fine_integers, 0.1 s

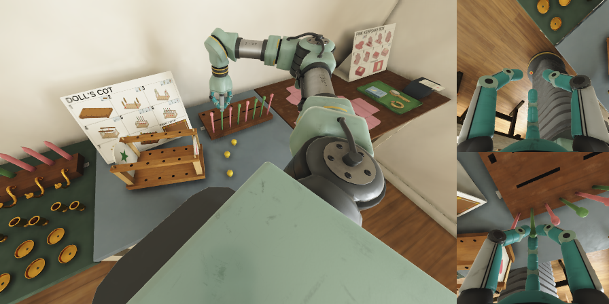R 488 -434 172, 0 0 -100, -94 -34 0, 10, tips 0 -13 146, 12 7 146, -11 6 146. L 339 367 321, 0 0 -100, 81 -58 0, 38, tips 0 27 146, 24 -14 147, -23 -14 147. Base. Head -46 54. Camera 76 -53 609, 40 -42 -81, -72 -70 0
48803,-43429,17169,25695,-18035,-27,1034,0,-1323,14629,1197,692,14645,-1085,611,14603,33917,36738,32124,27920,14379,-17,3833,0,2745,14632,2369,-1386,14650,-2291,-1352,14654,0,0,0,-7990,9479

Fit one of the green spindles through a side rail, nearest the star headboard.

49113,-43213,21600,25693,-18048,-37,0,0,479,13577,-1102,-606,13048,1121,-692,13001,33903,36738,32119,27916,14377,-13,3866,0,2777,14650,2403,-1393,14660,-2319,-1377,14665,-1,-4,2,-7981,9479
